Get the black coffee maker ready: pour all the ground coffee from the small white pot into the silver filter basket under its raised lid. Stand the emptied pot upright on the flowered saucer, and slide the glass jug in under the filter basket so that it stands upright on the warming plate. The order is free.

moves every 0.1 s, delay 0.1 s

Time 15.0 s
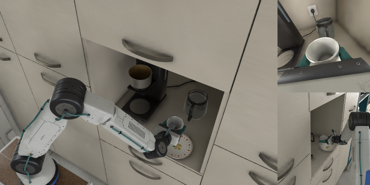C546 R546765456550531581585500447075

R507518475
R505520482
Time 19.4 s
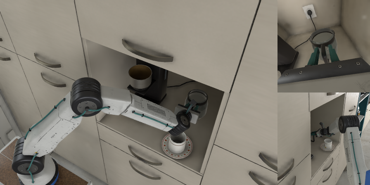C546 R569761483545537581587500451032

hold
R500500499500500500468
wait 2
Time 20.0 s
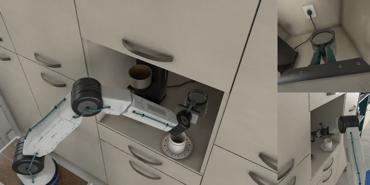C546 R569761483545537581587500451013

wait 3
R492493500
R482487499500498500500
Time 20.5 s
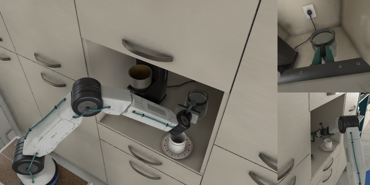C546 R569761483545537581587500451014

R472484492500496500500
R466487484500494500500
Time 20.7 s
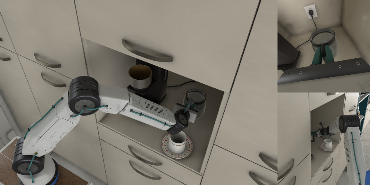C546 R566759483544538581588500452014

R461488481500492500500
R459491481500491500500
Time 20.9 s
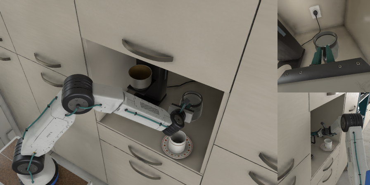C546 R558756480541538583590500455015

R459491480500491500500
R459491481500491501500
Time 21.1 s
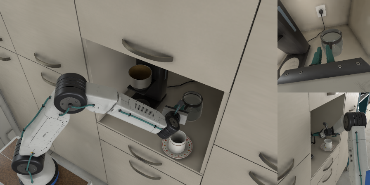C546 R549754476536537585592500461007

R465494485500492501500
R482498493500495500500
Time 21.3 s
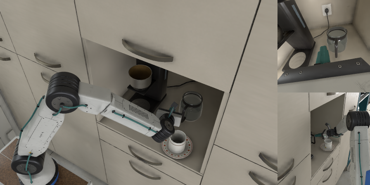C546 R540751472531537588594500467000

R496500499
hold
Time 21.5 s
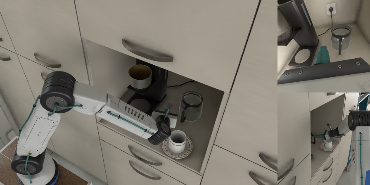C546 R536751470527537589596500471000

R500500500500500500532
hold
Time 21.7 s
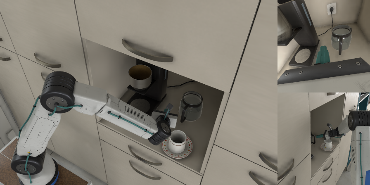C546 R536751470527537589596500471000

hold
hold
hold
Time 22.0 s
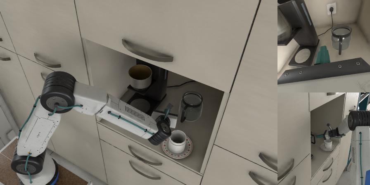C546 R536751470527537589596500471010

hold
hold
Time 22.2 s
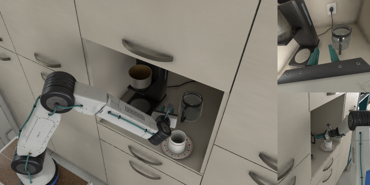C546 R536751470527537589596500471032

R504501501500502500500
R511503502500505500500
R521507504500509500500
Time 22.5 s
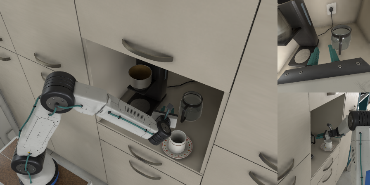C546 R536751470528537588595500470032

R529510506500513500500
R534512508500515500500
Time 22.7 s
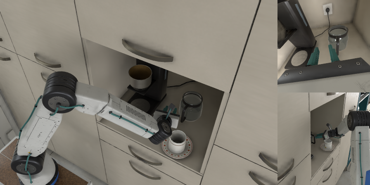C546 R541753471534537586593500464032

R536512509500515500500
R532512512500513500500
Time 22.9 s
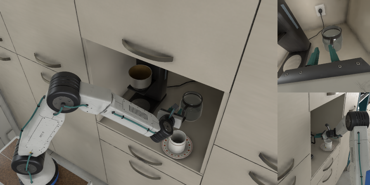C546 R548755472543537582589500454032

R525511517500509500500
R516510518
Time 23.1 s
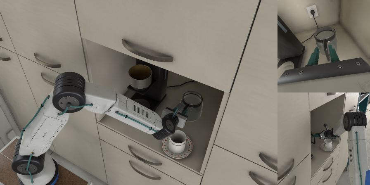C546 R556758475551537578584500445032

R510507515
R505504508
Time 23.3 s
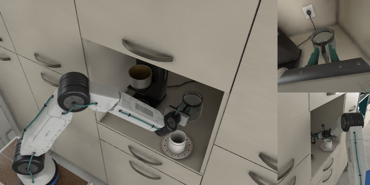C546 R560760479553538576582501443032

hold
R500500501
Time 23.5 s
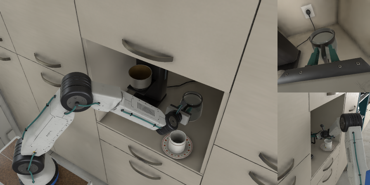C546 R561761481553538576582500443032

R500500501500500500468
hold
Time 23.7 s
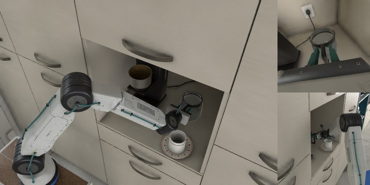C546 R561761481553538576582500442032

hold
hold
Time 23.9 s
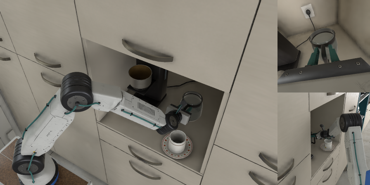C546 R561761481553538576582500442032

hold
hold
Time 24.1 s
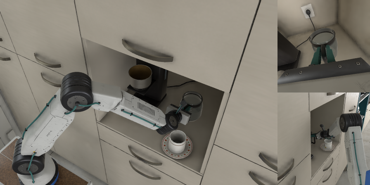C546 R561761481553538576582500443014

hold
hold
R491495494
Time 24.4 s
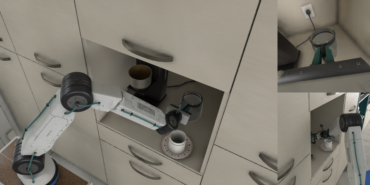C546 R561761481553538576582500443014

R482489488500498500500
R472484484500494499500
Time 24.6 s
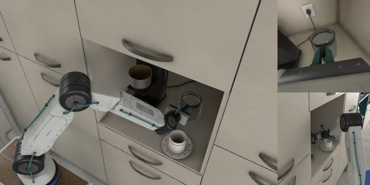C546 R558760480553538576582500443014

R466485482500491499500
R461483481501488500500
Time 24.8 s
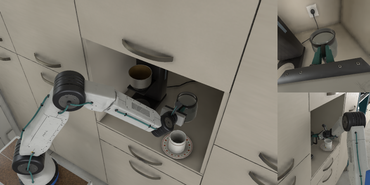C546 R551757476549538579585500447014

R459485481501487500500
R457487483501486499500
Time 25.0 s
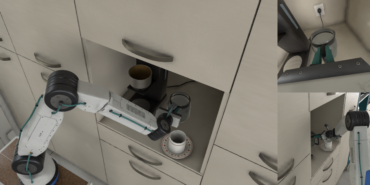C546 R543754472541538583590501456014

R459490487500485499500
R467495494500485500500
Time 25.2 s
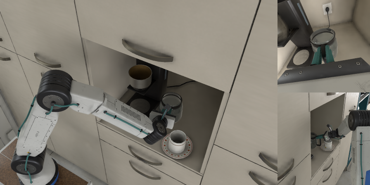C546 R533752469532538587594500466014

R476499500501487500500
R487500501501492499500
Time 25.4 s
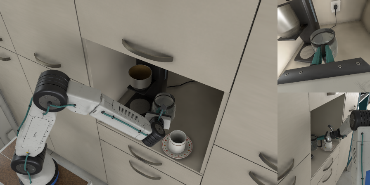C546 R526751468522539590597501476014

hold
R500499500
